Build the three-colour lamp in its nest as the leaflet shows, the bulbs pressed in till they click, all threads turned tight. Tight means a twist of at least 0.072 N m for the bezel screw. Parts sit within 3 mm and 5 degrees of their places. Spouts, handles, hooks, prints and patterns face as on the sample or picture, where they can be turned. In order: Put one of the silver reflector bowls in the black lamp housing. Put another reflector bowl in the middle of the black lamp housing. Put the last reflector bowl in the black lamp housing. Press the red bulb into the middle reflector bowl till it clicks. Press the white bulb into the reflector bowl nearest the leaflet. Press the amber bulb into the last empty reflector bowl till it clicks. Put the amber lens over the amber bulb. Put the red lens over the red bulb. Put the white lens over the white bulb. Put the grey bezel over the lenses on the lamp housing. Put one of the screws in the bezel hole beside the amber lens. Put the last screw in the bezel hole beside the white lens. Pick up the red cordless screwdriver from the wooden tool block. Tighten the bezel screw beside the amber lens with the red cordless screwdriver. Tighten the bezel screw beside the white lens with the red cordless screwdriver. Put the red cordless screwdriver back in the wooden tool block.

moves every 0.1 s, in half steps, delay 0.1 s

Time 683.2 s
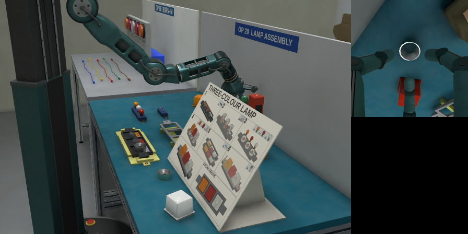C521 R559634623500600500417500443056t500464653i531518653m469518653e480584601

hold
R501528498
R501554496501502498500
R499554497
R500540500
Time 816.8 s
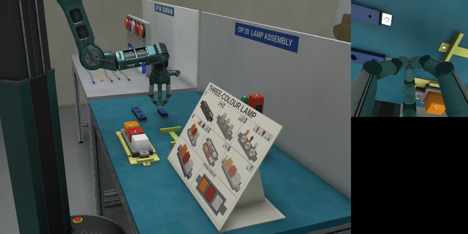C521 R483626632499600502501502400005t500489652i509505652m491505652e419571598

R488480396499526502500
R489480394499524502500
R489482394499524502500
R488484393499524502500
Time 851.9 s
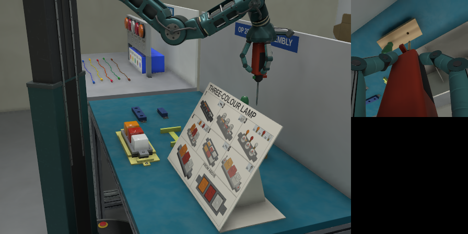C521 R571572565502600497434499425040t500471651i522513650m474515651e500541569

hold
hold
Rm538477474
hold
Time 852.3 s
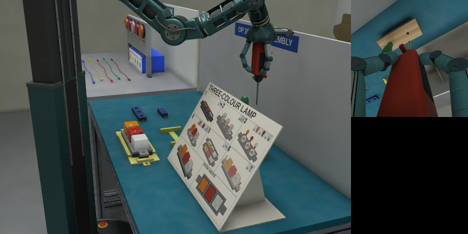C521 R572573565501600497434498425040t500471651i522513650m474515651e500541569

hold
R497528501
R500564500
R500582500
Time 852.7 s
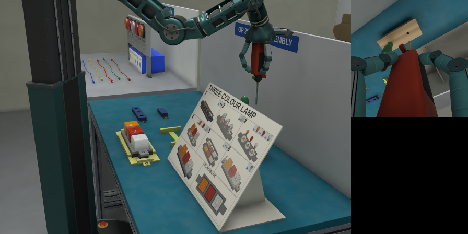C521 R571577565502600497434498425040t500471651i522513650m474515651e498544569

R500580500
R497574501
R497562501
R500534500
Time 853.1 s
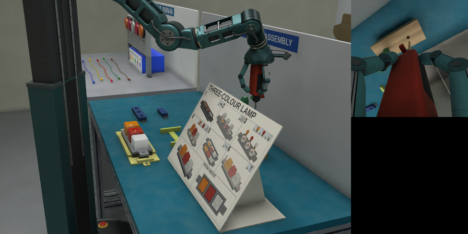C521 R571595565501600497434498425040t500471651i522513650m474515651e495547570

R500510500
hold
hold
hold
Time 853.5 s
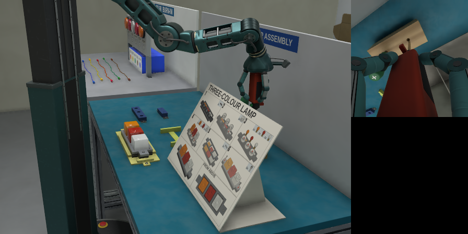C521 R571598565502600497434499425040t500471651i522513650m474515651e495547570

hold
R500496500
hold
R500496500
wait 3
R500512500503500502500
R499524497507500504500
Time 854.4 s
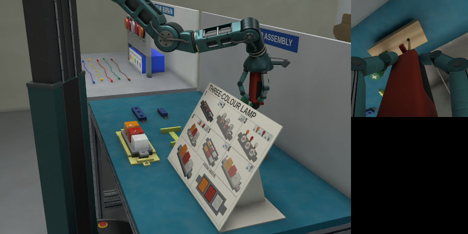C521 R571599565501600497434499425040t500471651i522513650m474515651e495547570

R499528497
R501526498
R500536500
R499548502
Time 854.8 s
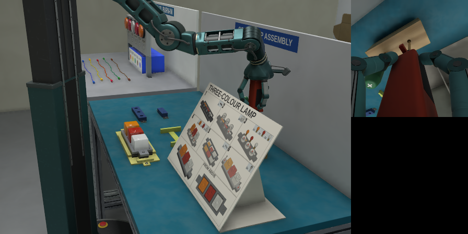C521 R572606565500600499434499425040t500471651i522513650m474515651e496546569

R497552501
R500548500
R498538499
R498522499
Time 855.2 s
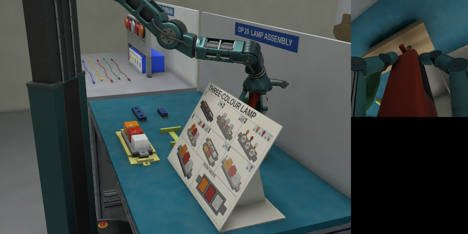C521 R571617565500600499434499425040t500471651i522513650m474515651e498544568

R500508500
hold
hold
R497498501t500524489i474485485m530481482
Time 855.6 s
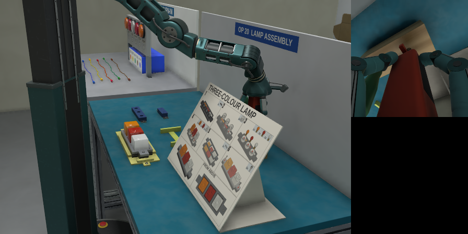C521 R571618565500600499434499425040t500471651i522513650m474515651e498544568

Rt500509497i491495496m511493496
Rt500499500i500500501m500500501
R500498500t500499500i501500500m499500500
Rt500499500i501501500m499501500
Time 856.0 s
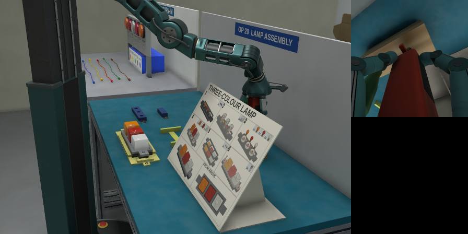C521 R571618565500600499434499425045t500468651i524514651m472516652e498544568

Rt500499499i501501499m499501499
Rt500495500i506504500m496502500
Rt500489500i512507500m491505500
Rt500491501i511506501
Rm495503501
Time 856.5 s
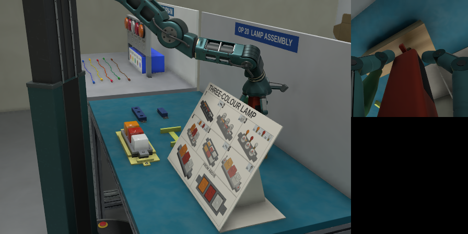C521 R571618565500600499434499425059t500461651i531518651m466519652e498544568

R500496500t500499501i503502501
R500476500
R500452500
R500424500
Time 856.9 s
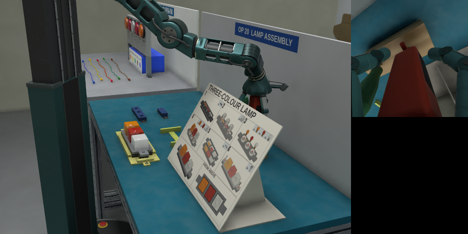C521 R571615565500600500434500425068t500458652i536521652m463521652e497545569

R498406499
R500398500
R500402500
R500422500
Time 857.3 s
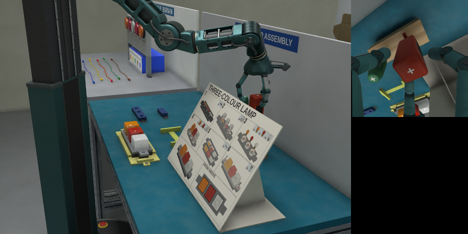C521 R571594565500600499434500425068t500458652i536521652m463521652e497545569

R500448500
R500474500
hold
R500498500
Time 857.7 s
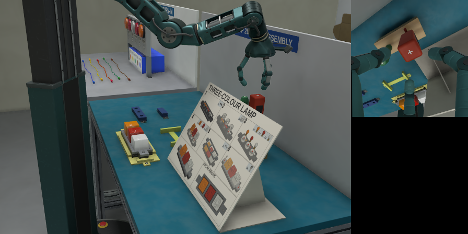C521 R571585565500600499434499425068t500458652i536521652m463521652e498544568

hold
hold
hold
hold
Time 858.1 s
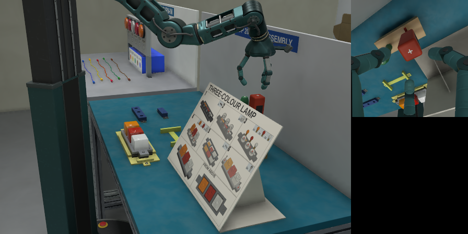C521 R571584565500600499434499425068t500458652i536521652m463521652e498544568

hold
hold
hold
hold
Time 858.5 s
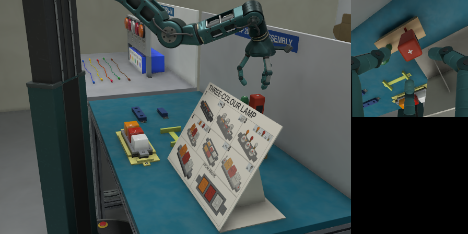C521 R571584565500600499434499425068t500458652i536521652m463521652e498544568

hold
hold
hold
hold
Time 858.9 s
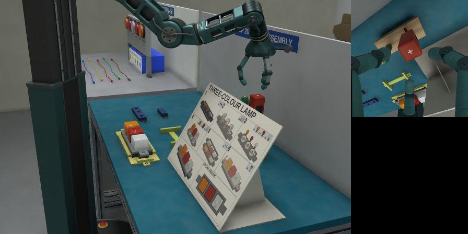C521 R571584565500600499434499425068t500458652i536521652m463521652e498544568

done
